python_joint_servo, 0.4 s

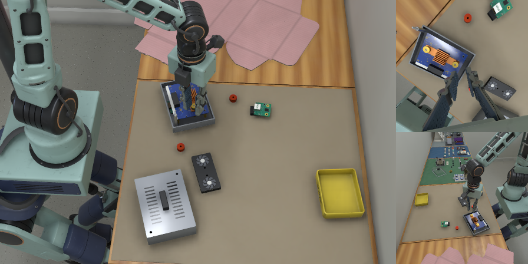R joints -70 4 -51 128 4 49 -46, 347 116 86, 1 0 -100, 88 -47 1, 22. Torso joints 238. Base. Camera 417 -712 1176, -4 56 -82, 100 6 -1
arm.servo_j([-1.223, 0.070, -0.895, 2.241, 0.067, 0.854, -0.798])
arm.gripper.move(0.022)
torso.move(0.238)
base.move(0.000, 0.000, 0.000)

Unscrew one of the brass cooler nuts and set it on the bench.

arm.servo_j([-1.257, 0.064, -0.873, 2.228, 0.059, 0.871, -0.638])
